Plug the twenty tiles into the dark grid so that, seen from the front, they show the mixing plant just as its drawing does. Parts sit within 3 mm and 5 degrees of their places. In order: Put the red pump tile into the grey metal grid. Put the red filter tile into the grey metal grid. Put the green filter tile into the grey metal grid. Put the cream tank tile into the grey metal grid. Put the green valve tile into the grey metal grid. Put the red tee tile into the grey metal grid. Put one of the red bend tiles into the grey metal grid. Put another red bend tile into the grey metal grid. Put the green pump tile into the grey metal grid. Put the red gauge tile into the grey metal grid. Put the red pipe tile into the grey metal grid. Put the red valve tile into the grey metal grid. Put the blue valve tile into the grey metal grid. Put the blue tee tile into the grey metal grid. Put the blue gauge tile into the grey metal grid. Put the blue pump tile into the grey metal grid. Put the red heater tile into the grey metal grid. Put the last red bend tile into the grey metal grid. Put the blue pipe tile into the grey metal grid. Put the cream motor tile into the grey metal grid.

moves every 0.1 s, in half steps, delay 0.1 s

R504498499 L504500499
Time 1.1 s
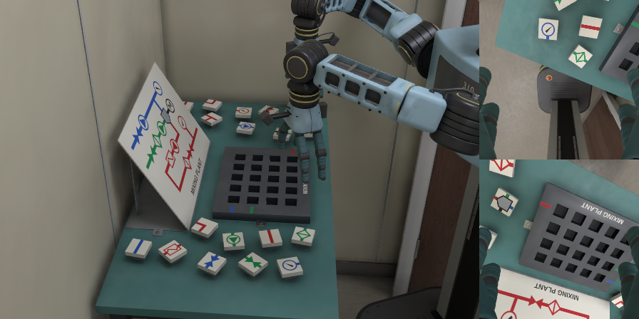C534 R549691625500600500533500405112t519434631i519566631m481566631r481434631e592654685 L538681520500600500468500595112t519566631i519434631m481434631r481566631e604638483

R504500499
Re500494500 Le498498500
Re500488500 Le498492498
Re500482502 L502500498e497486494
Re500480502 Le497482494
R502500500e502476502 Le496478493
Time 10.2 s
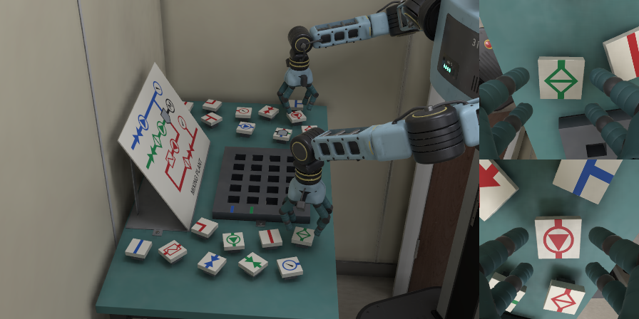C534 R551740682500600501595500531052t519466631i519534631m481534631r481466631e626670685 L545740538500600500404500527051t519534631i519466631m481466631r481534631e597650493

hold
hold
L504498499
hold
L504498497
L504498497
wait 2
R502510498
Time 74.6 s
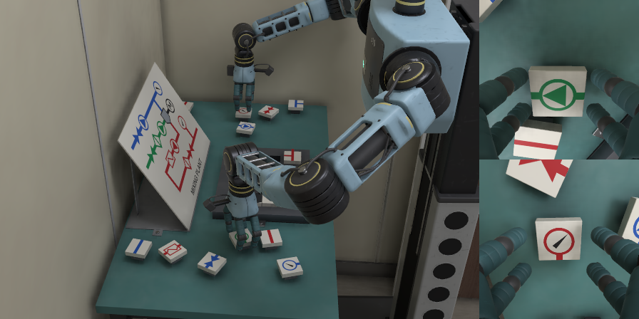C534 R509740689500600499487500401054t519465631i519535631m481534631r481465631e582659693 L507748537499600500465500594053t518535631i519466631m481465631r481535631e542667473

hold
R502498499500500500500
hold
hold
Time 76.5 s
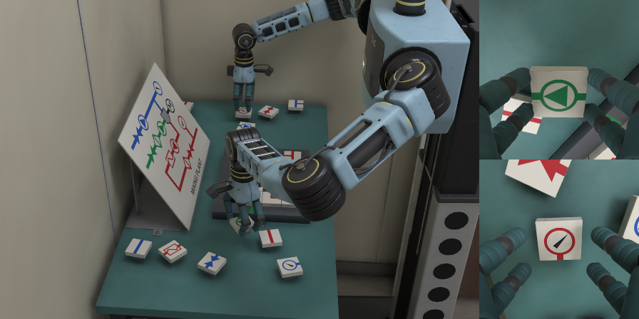C534 R509740689500600500487500401054t519465631i519535631m481534631r481465631e582659693 L508739542499600500450500587044t519530631i519470631m481470631r481530631e541666474

L516480593500376500500
L516488593503368501500
L517494595503364501500
L517496595501362502500i500525493
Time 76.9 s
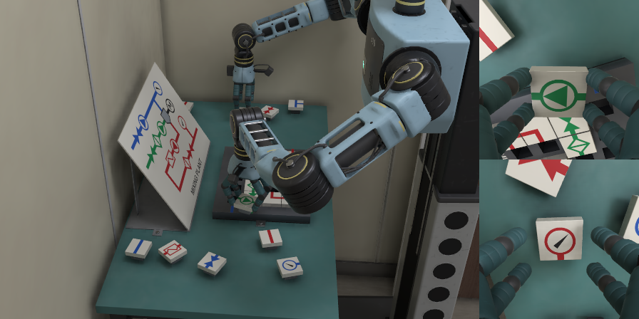C534 R509740689500600500487500401054t519465631i519535631m481534631r481465631e581659693 L511735558500600500405500532043t519529630i519470631m481470631r481529631e537671485

L515498596501362502500
L517500595501364502500
L517500595503364501500
L516500593503364501500
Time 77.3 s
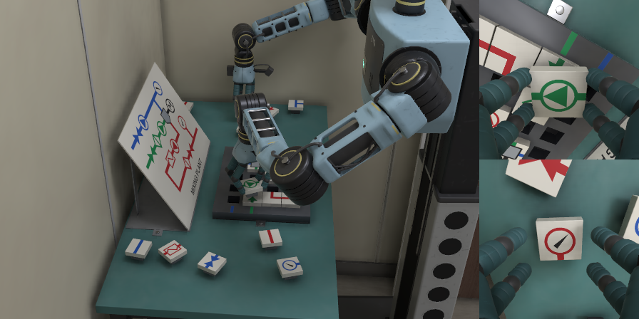C534 R509740689500600500487500401054t519465631i519535631m481534631r481465631e582659693 L513735575500600499412500452042t519529630i519470631m481470631r481529631e537678500

L516500593501368502500
L516500593501380502500
L514504582501406502500
L512506567501434502500
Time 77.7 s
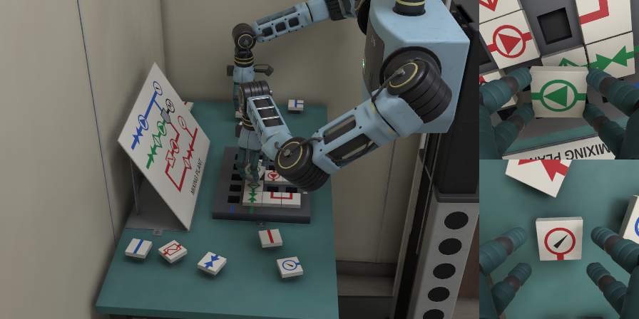C534 R509740689500600500487500401054t519465631i519535631m481534631r481465631e582659693 L516736592500600499470499405042t519529630i519470631m481470631r481529631e540683517

L508504542501464502500
hold
hold
hold
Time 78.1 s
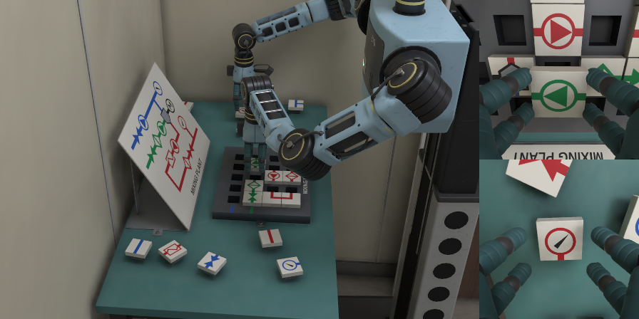C534 R509740689500600500487500401054t519465631i519535631m481534631r481465631e581659693 L517736599500600499491499400042t519529630i519470631m481470631r481529631e542683527

hold
hold
R499510498501498502500 L502514499
R498522497501496502500 L502528499501498502500
R498530497 L502532499
